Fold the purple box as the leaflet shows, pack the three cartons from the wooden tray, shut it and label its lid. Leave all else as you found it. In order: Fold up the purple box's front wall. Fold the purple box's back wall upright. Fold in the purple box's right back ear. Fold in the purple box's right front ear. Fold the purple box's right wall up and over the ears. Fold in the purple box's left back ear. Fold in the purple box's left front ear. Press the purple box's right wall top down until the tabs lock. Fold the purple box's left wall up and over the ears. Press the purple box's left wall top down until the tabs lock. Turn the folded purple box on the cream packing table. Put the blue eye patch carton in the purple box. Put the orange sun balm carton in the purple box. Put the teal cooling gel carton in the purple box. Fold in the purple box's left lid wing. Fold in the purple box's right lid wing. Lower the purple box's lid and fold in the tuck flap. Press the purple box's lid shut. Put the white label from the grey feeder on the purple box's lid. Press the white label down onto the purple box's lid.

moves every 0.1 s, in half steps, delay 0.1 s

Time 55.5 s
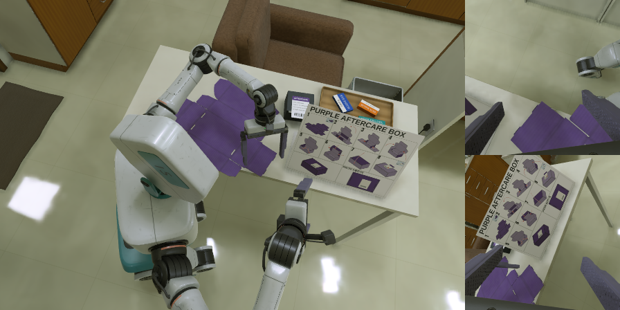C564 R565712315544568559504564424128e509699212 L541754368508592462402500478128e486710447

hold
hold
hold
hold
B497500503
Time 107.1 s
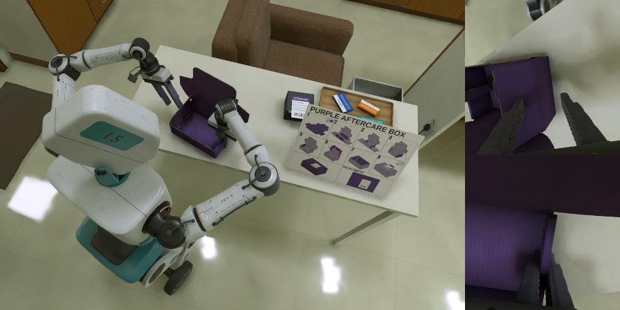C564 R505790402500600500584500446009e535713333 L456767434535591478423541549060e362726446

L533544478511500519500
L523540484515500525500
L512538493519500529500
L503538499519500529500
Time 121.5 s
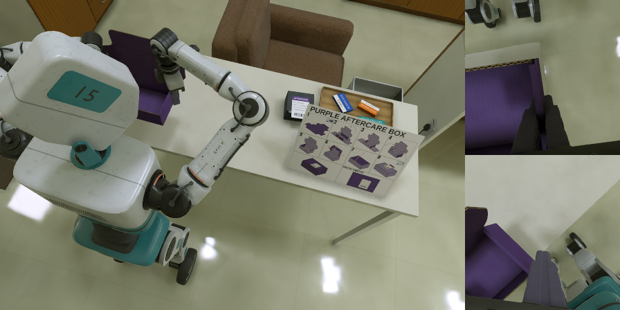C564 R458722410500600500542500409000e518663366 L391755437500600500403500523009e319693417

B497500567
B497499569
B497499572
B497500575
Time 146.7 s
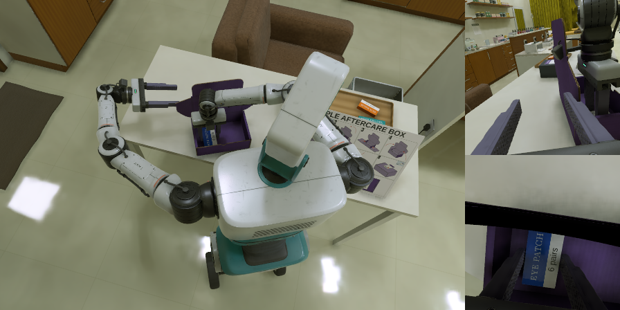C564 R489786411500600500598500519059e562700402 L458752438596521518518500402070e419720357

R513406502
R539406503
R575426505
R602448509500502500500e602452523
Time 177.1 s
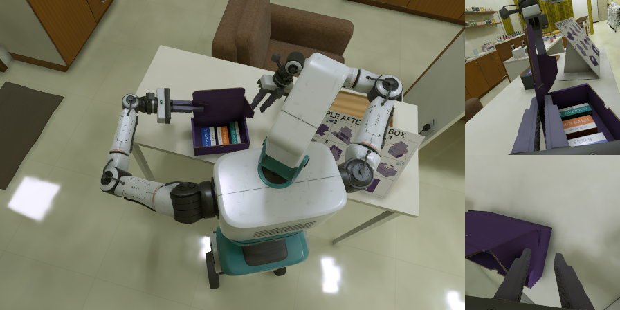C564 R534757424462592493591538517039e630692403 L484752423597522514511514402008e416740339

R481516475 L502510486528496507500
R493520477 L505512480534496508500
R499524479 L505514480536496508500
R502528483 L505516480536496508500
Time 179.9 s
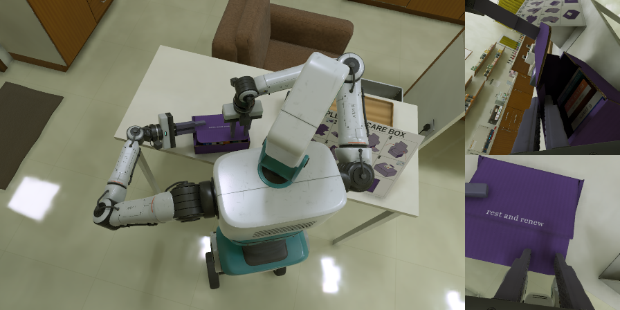C564 R515753392500600502598500519039e589672404 L486762410593518531504582442008e414745314

R446554505513500502500 L504496502497496496500
R447552523511500505500
R458544533508500506500 L508498497501498498500
R470536534508498506500 L508504493509500500500
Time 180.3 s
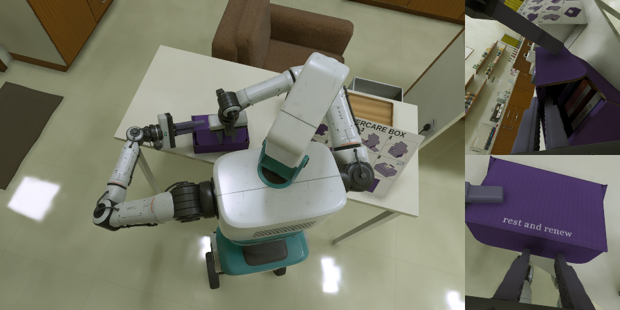C564 R505763395500600510598498518039e576676403 L486761411592518534505583444008e414745313

R487528523506498505500 L504514487519504502500
R497520505505500504500 L505520485525504503500
R504504495499500502500 L504518487522504504500
R505484494489498499500 L503514488516504503500
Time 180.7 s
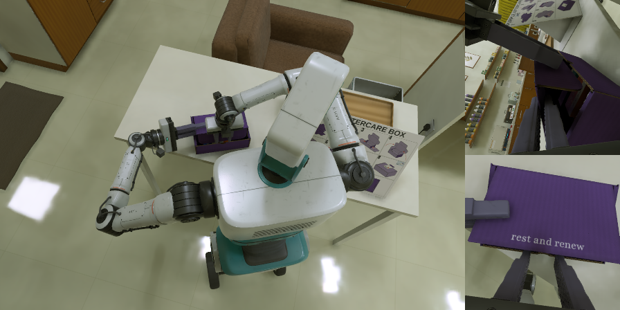C564 R504767395498599512598500518039e575678403 L486765409592513537503591459008e417749309

R505462503483500498500 L503508493508504502500
R506452512481500498500 L502504496502502501500
R500462531487500498500
R494482548
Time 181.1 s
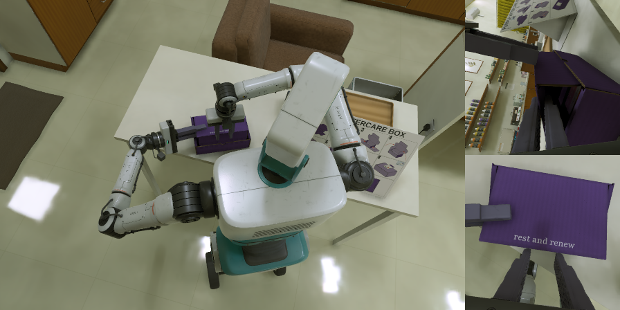C564 R504759398500600500598500518039e578679404 L487765408592513537503593462007e417750309

R493504541
R495518524
R498516513
hold
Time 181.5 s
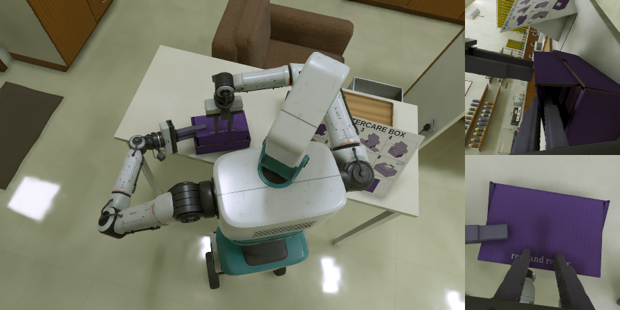C564 R503760404500600499598500518039e578681405 L487765408592513537502593462007e417750309

hold
hold
L500500500499502502519
L502496501
hold
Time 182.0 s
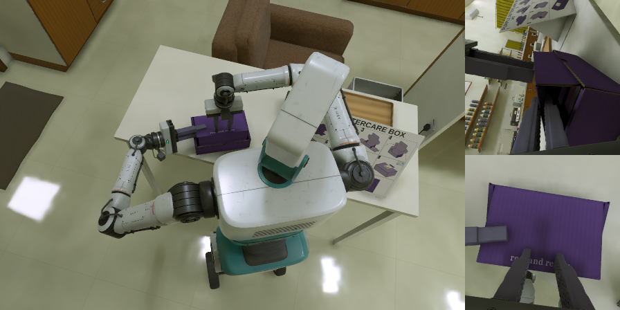C564 R503761405500600500598500518039e578681405 L487765408592513537501593462007e417750309

L498496499
L487494494
L474494490
L456494485
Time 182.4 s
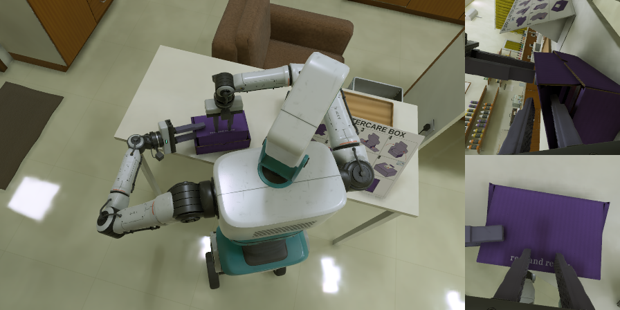C564 R503760405500600500598500518039e578681405 L484765407592514536501592462027e416748308

L442492478
L438490477
L441492476e496492480
L451494481e501500485
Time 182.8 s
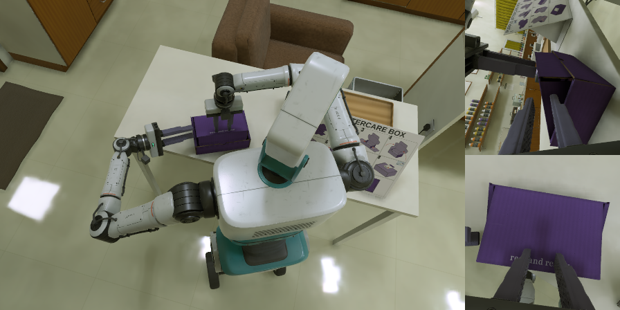C564 R503760405500600500598500518039e578681405 L471763402592514536501593462026e414744303

L467496486
L483496494
hold
hold
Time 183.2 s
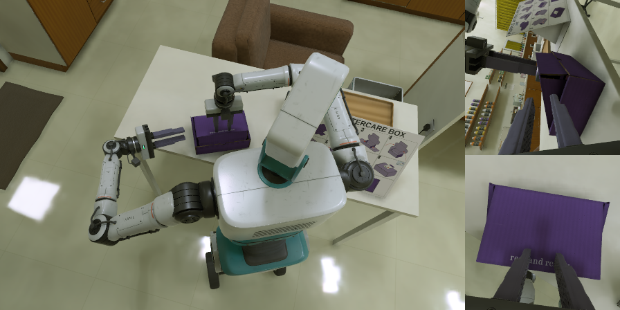C564 R503760405500600500598500518039e578681405 L466762400592514536501593462026e414744302

hold
hold
hold
L501502498
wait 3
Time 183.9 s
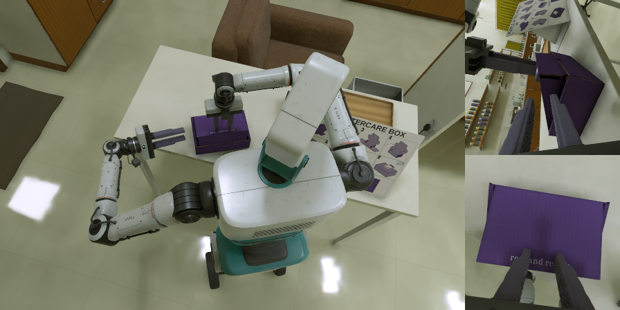C564 R503760405500600500598500518039e578681405 L466762400592514536501593462026e414744301

R499514497 L499500502487496496513
R498528495 L500498504469492491500
R499540493500502500500e493510501 L500496504452490490500
R499548493 L499496506440488486500
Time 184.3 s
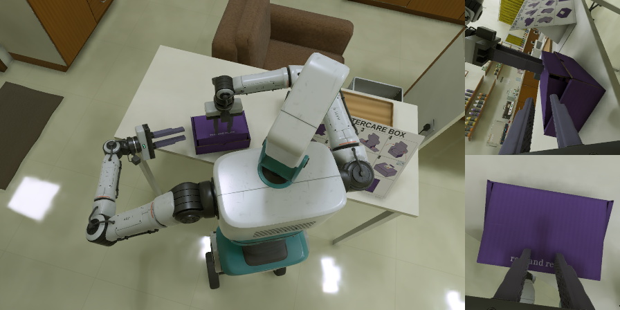C564 R503766403500600499598500518039e577683405 L466762400591517537508582443039e411739301

R498546495 L498496508434486484500
R500540496 L501496507432484485500
R499528497 L501494507434484486500
R501514498 L499496506434484484500
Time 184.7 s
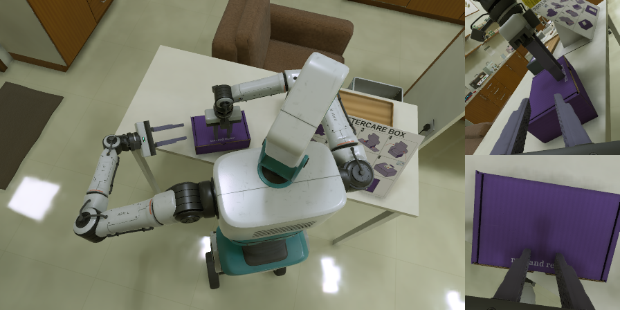C564 R503774402500600500598500518039e576687406 L466761402589525537525542412039e407730303

R500492500 L499496506434486484500
R504470497 L498496508432486485500
R520444490 L500496509432484485500
R544434477 L504498506434484484500
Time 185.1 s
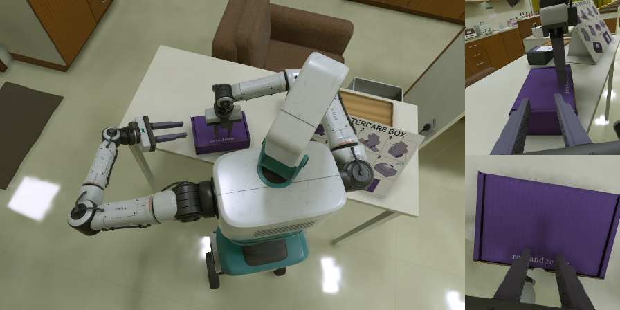C564 R505767401500600500598500518039e579683406 L466760404589532532537490408039e405726308

R576452463504500500500 L505500507434484484500
R599476457506500501500 L505500509432486485500
R610492456508500502500e597464493 L507500508432486485500
R610498460509502500500e593466487 L509500509434484486500
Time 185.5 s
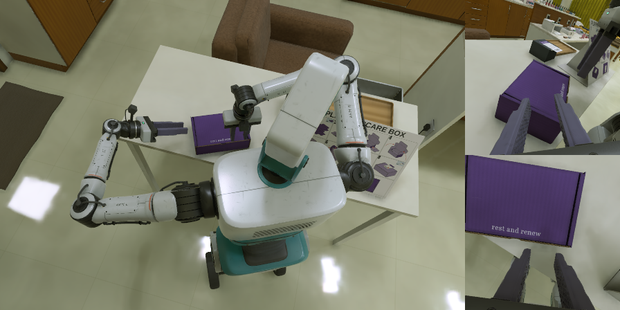C564 R525760393498600505598501518039e597674405 L467760405590536524542442430039e405727314

R591500468507502499500 L507500508434484486500
R564500478504500500500 L505500507432484485500
R532502489503500499500 L505500509432484485500
R511500496 L507500508436486485500
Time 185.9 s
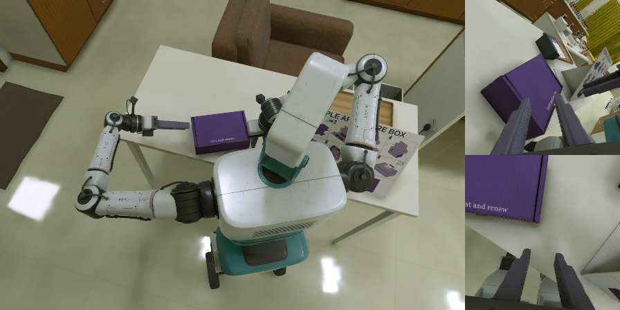C564 R540760388497599510599501517039e610671403 L469760407592536516539412474039e407729321

L505500507448488488500
L502500505462492491500
L502500501480496495500
hold
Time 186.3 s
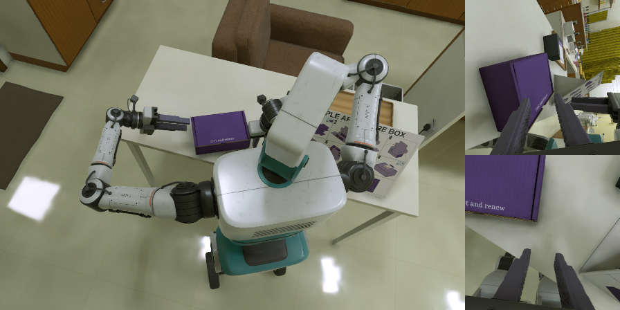C564 R540760387498600510599500517039e610671403 L470760408594533512533406504039e408730325

L500500500
hold
L504500502
L525500508
L550500515501504503500
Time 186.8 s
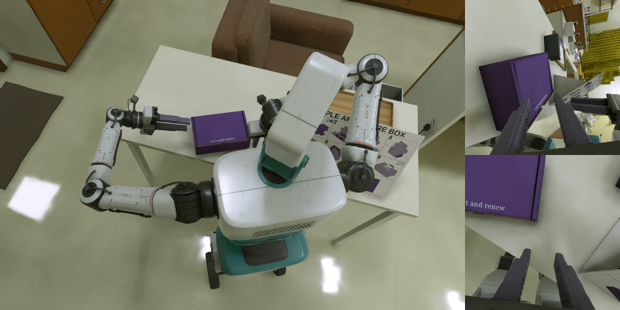C564 R540760387498600510599500517039e610671403 L470760409593533512533406504039e408731326

L580500528501508503500
L601500535499510502500
L611500536500510504500
L611500536500508504500
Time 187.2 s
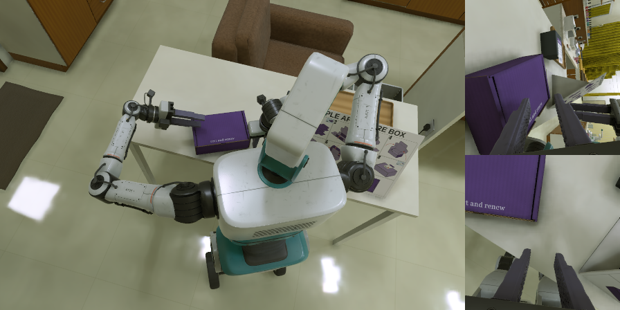C564 R540760387498600510599500517039e610671403 L490760415593535506535406502039e415736339

L611500536501508503500
L611500538501508503500
L611500538500510504500
L611500538500510504500
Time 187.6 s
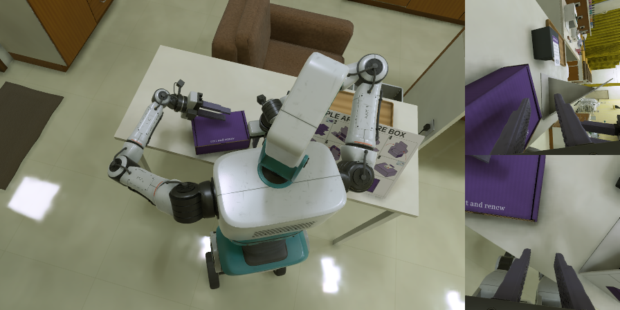C564 R540760387498600510599500517039e610671403 L515760423593538499538407499039e427740357

L611500536501508503500
L610500533501508503500
L610504529501506503500
L610510520501504503500
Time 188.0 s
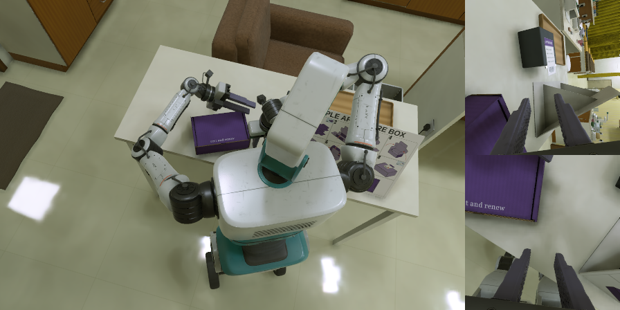C564 R540760387498600510599500517039e610671403 L540760431591540491540408496039e446739372

L611518505499502502500
L607524494
L588520492
L561516494
